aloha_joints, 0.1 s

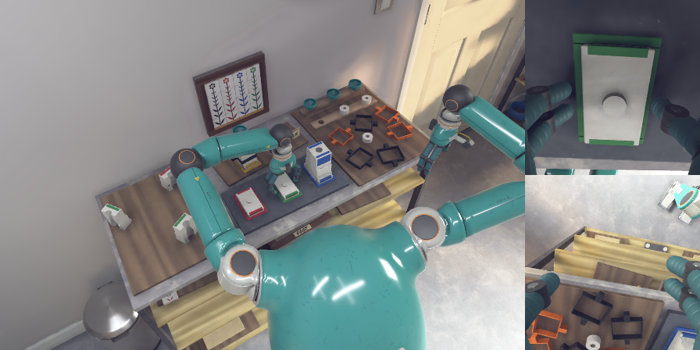R joints 138 119 -83 121 116 -108 -87, 342 -407 182, 1 0 -100, -53 85 -1, 99, tips 0 -59 145, 12 57 147, -12 57 147. L joints 128 50 -88 104 -75 80 5, 470 42 41, -1 0 -100, 28 -96 0, 73, tips 0 45 146, 12 -45 147, -12 -45 147. Torso joints 375. Base. Camera -364 192 1117, 64 -6 -77, -19 -98 -8
[2.232, 0.878, -1.541, 1.807, -1.310, 1.404, 0.086, 0.58, 0.000, 0.045, 0.146, 0.012, -0.045, 0.147, -0.012, -0.045, 0.147, 2.405, 2.070, -1.440, 2.116, 2.018, -1.884, -1.515, 0.78, 0.000, -0.059, 0.145, 0.012, 0.057, 0.147, -0.012, 0.057, 0.147, 0.375, 0.000, 0.000, 0.000]

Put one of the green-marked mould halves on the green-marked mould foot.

[2.257, 0.920, -1.521, 1.815, -1.277, 1.439, 0.088, 0.58, 0.000, 0.046, 0.145, 0.012, -0.045, 0.147, -0.012, -0.045, 0.147, 2.405, 2.069, -1.440, 2.117, 2.018, -1.884, -1.514, 0.79, 0.000, -0.059, 0.145, 0.012, 0.057, 0.147, -0.012, 0.057, 0.147, 0.375, 0.000, 0.000, 0.000]
